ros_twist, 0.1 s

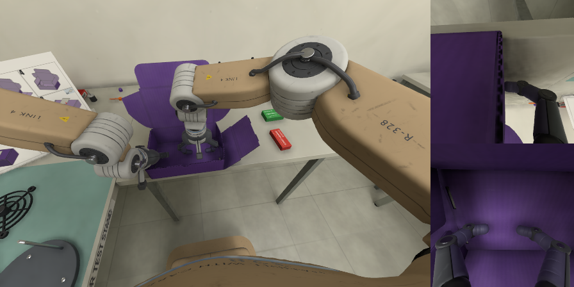R 453 -3 802, 16 0 -99, 2 100 1, 44, tips 0 -30 130, 0 30 130. L 453 158 811, 62 -2 -78, 1 100 -1, 5, tips 0 10 128, 0 -12 128. Base. Head -9 50. Camera 100 -10 1274, 63 -10 -77, -15 -99 0

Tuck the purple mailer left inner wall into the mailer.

right_twist: {linear: {x: 0.015, y: 0.005, z: -0.009}, angular: {x: 0.00, y: 0.00, z: 0.00}}
right_gripper: {position: 0.049}
right_thumb: {thumb_x: 0.000, thumb_y: 0.000, thumb_z: 0.000}
right_index: {index_x: 0.000, index_y: 0.000, index_z: 0.000}
left_twist: {linear: {x: 0.004, y: 0.006, z: -0.003}, angular: {x: 0.05, y: -0.12, z: 0.00}}
left_gripper: {position: 0.000}
left_thumb: {thumb_x: 0.000, thumb_y: 0.000, thumb_z: 0.000}
left_index: {index_x: 0.000, index_y: 0.000, index_z: 0.000}
cmd_vel: {linear: {x: 0.000, y: 0.000}, angular: {z: 0.00}}
head: {pan: 0.00, tilt: 0.00}
